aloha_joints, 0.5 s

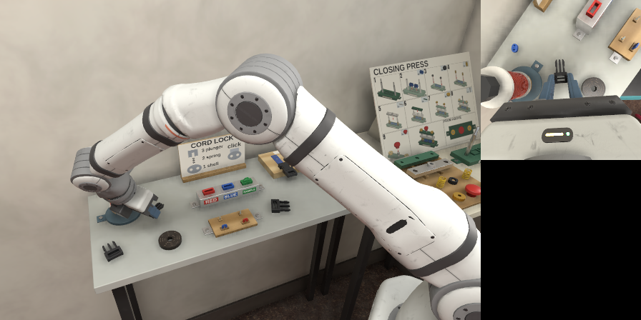R joints -11 48 78 -34 63 116, 697 10 46, 2 -50 -86, -100 -5 1, 25. Torso joints 470. Camera 187 435 610, 43 -71 -55, -86 -51 -1
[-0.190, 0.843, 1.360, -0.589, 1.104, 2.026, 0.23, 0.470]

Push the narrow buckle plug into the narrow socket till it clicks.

[-0.064, 0.576, 1.695, -0.626, 0.918, 1.843, 0.00, 0.470]
